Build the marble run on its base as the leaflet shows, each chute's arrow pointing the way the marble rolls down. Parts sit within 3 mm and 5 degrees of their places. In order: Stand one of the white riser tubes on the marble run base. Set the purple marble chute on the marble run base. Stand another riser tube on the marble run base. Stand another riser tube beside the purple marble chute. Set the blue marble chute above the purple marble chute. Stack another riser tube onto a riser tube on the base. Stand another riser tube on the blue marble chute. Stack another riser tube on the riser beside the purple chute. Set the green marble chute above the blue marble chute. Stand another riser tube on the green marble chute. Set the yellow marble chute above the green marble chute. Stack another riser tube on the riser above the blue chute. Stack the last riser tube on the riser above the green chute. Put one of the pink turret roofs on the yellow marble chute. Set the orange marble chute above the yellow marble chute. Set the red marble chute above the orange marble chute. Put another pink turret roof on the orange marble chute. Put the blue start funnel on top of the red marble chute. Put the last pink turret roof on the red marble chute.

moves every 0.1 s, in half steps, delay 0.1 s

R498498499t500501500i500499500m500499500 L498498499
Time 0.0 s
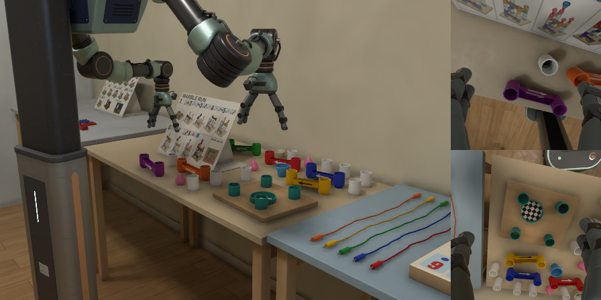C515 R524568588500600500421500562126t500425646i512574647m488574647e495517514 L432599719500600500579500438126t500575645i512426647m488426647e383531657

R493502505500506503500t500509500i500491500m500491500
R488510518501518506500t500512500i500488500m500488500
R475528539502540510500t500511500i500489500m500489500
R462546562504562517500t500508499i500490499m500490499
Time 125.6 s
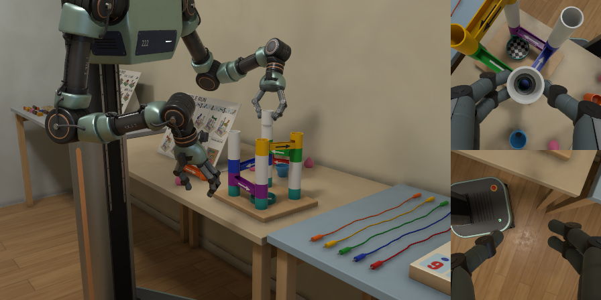C515 R479602542518594530588499452055t500463646i512535647m488536646e394561549 L532572635482588455407500537032t500525645i512475646m488476646e481546705

L497502499
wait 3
Lt500490497i500507498m500506499
L497496499t500497499i500503499m500502499
Lt500501500i500499500m500499500
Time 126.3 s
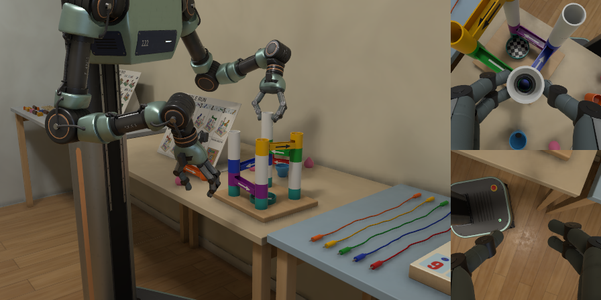C515 R479602542518594530588499452055t500463646i512535647m488536646e394561549 L532573634482588455407500537032t500525645i512475646m488476646e480546705

L498492501t500502500i500498500m500498500
L498484501t500503500i500497500m500497500
L498472501t500504500i500496500m500496500
L501462504500496500500t500511500i500490500m500489500
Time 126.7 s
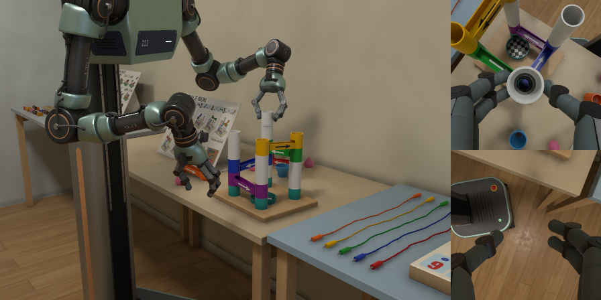C515 R479602542518594530588499452055t500463646i512535647m488536646e394561549 L532571635482588455407500537038t500528645i512473646m488474646e482544706

L506462513501490502500
L519484528501478502500t500507500
L528514546504466502500
L539542565505452504500
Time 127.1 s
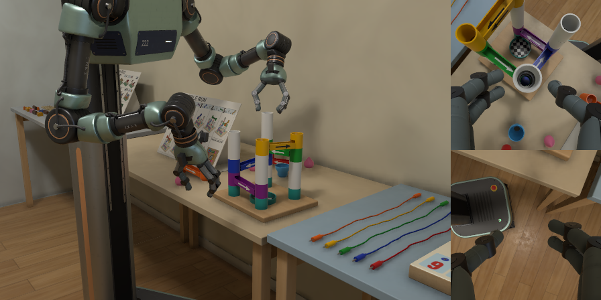C515 R479602542518594530588499452055t500463646i512535647m488536646e394561549 L535566639486588454404499526056t500537645i512464646m488464646e483535716

L551558579505442504500
L557566585507436503500
L558568586509434503500
L557566585508434504500
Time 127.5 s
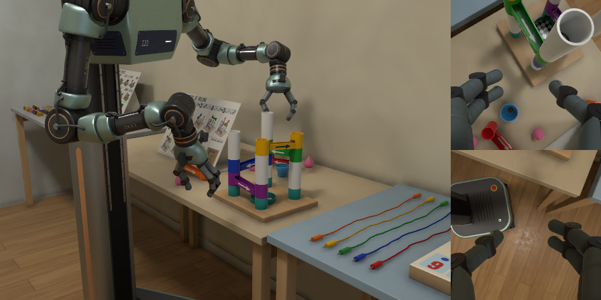C515 R479602542518594530588499452055t500463646i512535647m488536646e394561549 L546579655502590456401495485057t500538645i512463646m488464646e480521728

L556566583507434503500
L557568585508434502500
L556568583509434503500
L557568585508434504500
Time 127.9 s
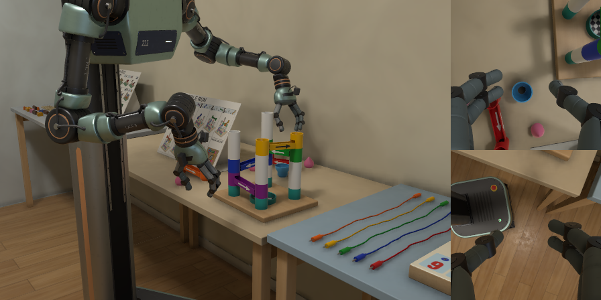C515 R479602542518594530588499452055t500463646i512535647m488536646e394561549 L559593673518592466419494441057t500538645i512463646m488464646e478525727

L557568582509436503500
L559568584509434503500
L558566579509434503500
L552562574508440502500
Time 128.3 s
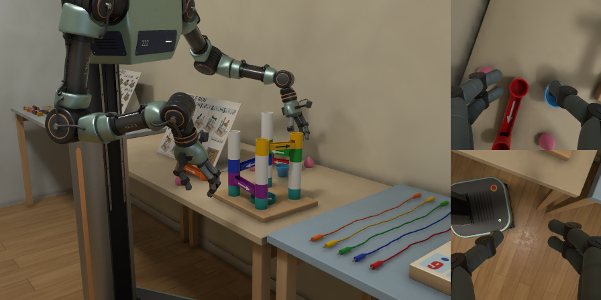C515 R479602542518594530588499452055t500463646i512535647m488536646e394561549 L571608691527595482455496411057t500538645i512463646m488464646e480535717

L545558564507448503500
L531544542506464501500
L517530522506478501500
L507512507503492501500
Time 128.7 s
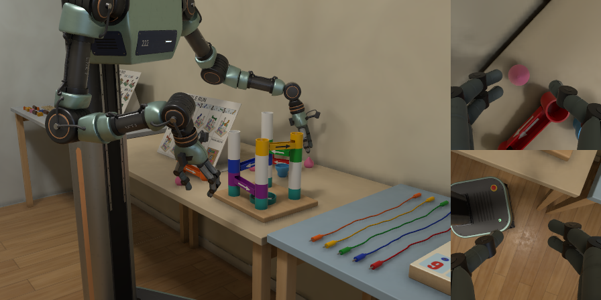C515 R479602542518594530588499452055t500463646i512535647m488536646e394561549 L580619703529596495486499401057t500538645i512463646m488464646e487541708

hold
hold
L496498498
L497502499t500496500i500504500m500504500
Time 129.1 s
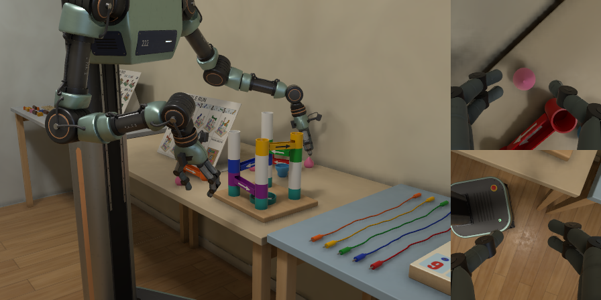C515 R479602542518594530588499452055t500463646i512535647m488536646e394561549 L580620704529596496488500401057t500538645i512463646m488464646e487541707

L497514499t500495500i500505500m500505500
L499530498502500499500t500495500
L499546498t500495500i500505500m500505500
L499552498t500495500i500505500m500505500
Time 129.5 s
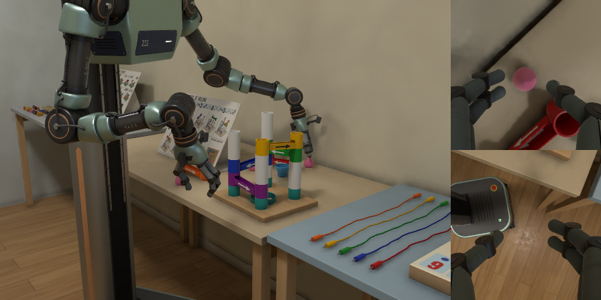C515 R479602542518594530588499452055t500463646i512535647m488536646e394561549 L580625704529596497488500401049t500533646i512467646m488468646e489543703

L497546499t500495500i500505500
L499530498t500495500i500505500m500504500
L498512501t500495500i500505500m500504500
L497502499t500495500i500505500m500504500
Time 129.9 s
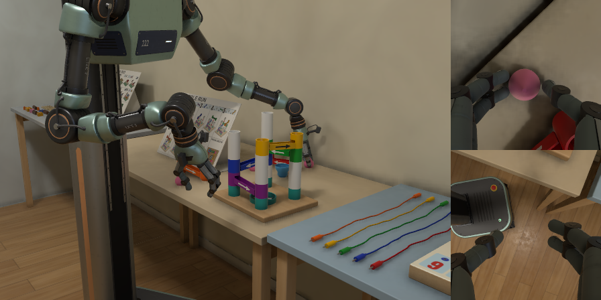C515 R479602542518594530588499452055t500463646i512535647m488536646e394561549 L580634704529596497488500401038t500528646i512473646m488473646e492544698

Lt500499500i500505500m500504500
Lt500498499i500501500m500501500
Lt500493498i500504499m500504499
Lt500487496i500507498m500506498
Rt500504500i500497500m500496500 L497494499t500487496i500509497m500508498
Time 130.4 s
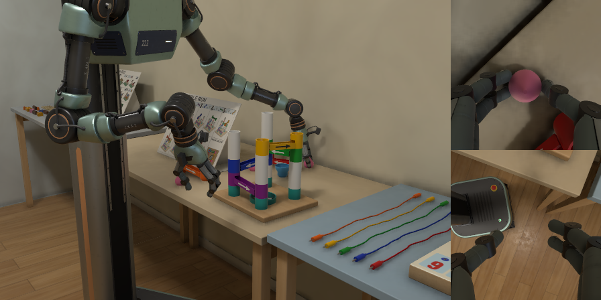C515 R479602542518594530588499452055t500463646i512535647m488536646e394561549 L580634704529596497488500401034t500526645i512475647m488475646e492544698

R497498499t500504499m500498500 L499486498t500487496i500510497m500509498
Rt500503500i500497500m500497500 L498472497
Rt500504500i500497500m500497500 L497454485499504498500
Rt500508499i500494499m500494499 L497440471498508497500
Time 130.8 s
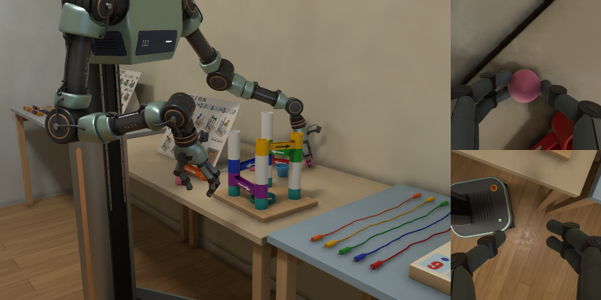C515 R479602542518594530588499452049t500466645i512533647m488533646e394561549 L580631703529596497488500401032t500525645i512475646m488475646e489544701

Rt500500499i500499500m500499500 L500432442498516494500
Rt500498500i500501500 L500430418497522492500
L501428401496528491500
L500428399496530491500
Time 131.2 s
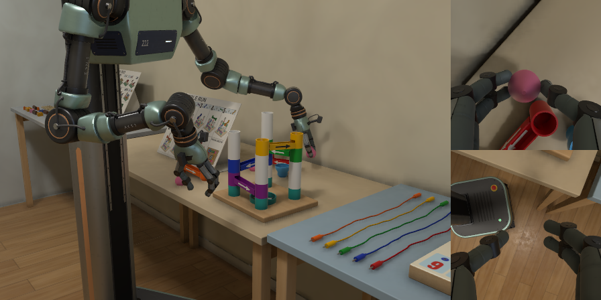C515 R479602542518594530588499452045t500468645i512531647m488531646e394561549 L581617690533594492476500403032t500525645i512475646m488475646e484544705

L501426393496530491500
L501428398496528491500
L502426395496530491500
L501426393496530491500
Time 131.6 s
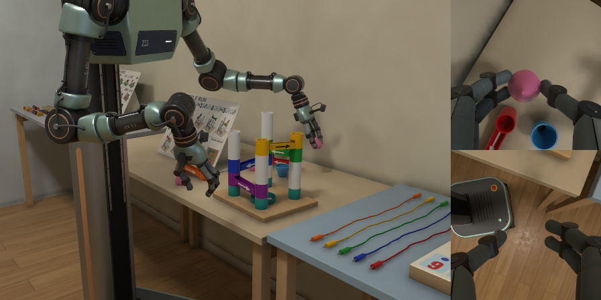C515 R479602542518594530588499452047t500467645i512532647m488531646e394561549 L581603669536591482456500410032t500525645i512475646m488475646e484546701

L500426396496530491500
L500428399496530491500
L501430401496528491500
L500438411497526492500
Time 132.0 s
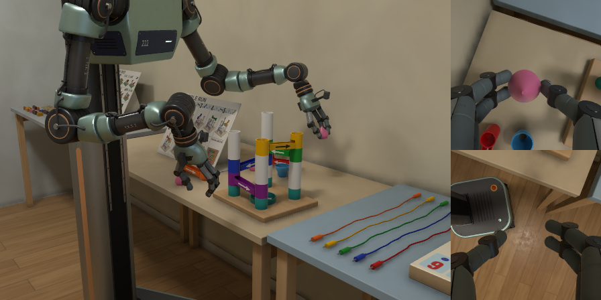C515 R479602542518594530588499452047t500467645i512532647m488531646e394561549 L582588647538588472438502422032t500525645i512475646m488475646e488550691

L500452432498520494500
L500466454499514496500
L498482479499506498500
L498492494
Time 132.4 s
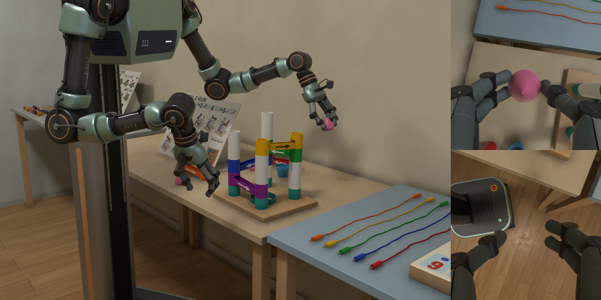C515 R479602542518594530588499452047t500467645i512532647m488531646e394561549 L582579634537587467428504430032t500525645i512475646m488475646e490551683

hold
hold
hold
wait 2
R501498502 L498498501
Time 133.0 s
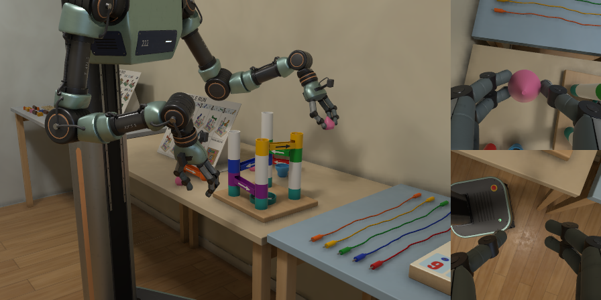C515 R479602542518594530588499452047t500467645i512532647m488531646e394561549 L582579634537587466428503430032t500525645i512475646m488475646e491551683

hold
hold
R497500499 L498498501
hold
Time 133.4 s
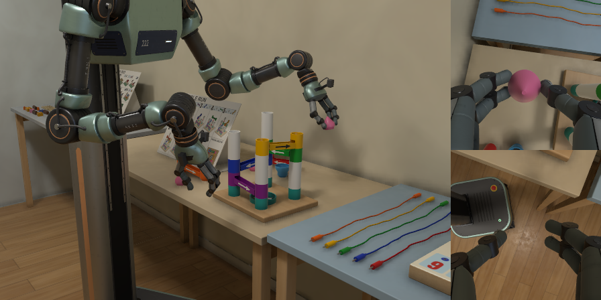C515 R479602542518594530588499452047t500467645i512532647m488531646e394561549 L582579634537587466428503430032t500525645i512475646m488475646e491551683

B499502502
B495506507
B489513515
L496498505 B482520523
B476527531
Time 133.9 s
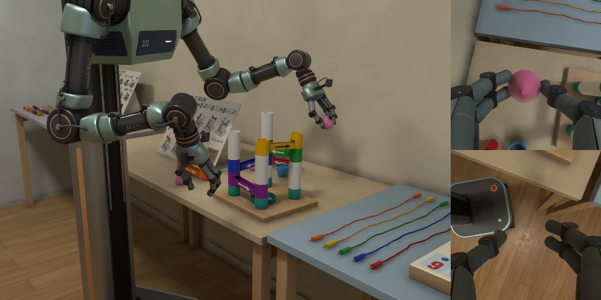C515 R480603547517594531589499455047t500467645i512532647m488531646e394561554 L581579642538587468431504428032t500525645i512475646m488475646e486551692

B470533538
B465538544
B460543550
B457546555
